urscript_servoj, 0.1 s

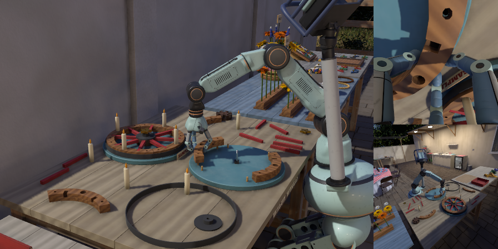R joints -31 27 84 -7 62 23, 454 274 66, -3 -3 -100, 98 19 -4, 33, tips 0 -33 147, 17 11 145, -17 11 145. Torso joints 158. Base. Camera -268 1702 753, 45 -83 -34, -88 -48 1
servoj([-0.5457, 0.4775, 1.4578, -0.1246, 1.0819, 0.4046])
rq_move(195)
set_thumb([0.000, -0.033, 0.147])
set_index([0.017, 0.011, 0.145])
set_middle([-0.017, 0.011, 0.145])
set_torso([0.158])
set_base([0.000, 0.000, 0.0000])

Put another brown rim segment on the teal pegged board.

servoj([-0.5456, 0.4809, 1.4581, -0.1252, 1.0800, 0.4053])
rq_move(222)
set_thumb([0.000, -0.011, 0.138])
set_index([0.018, -0.002, 0.142])
set_middle([-0.016, -0.002, 0.141])
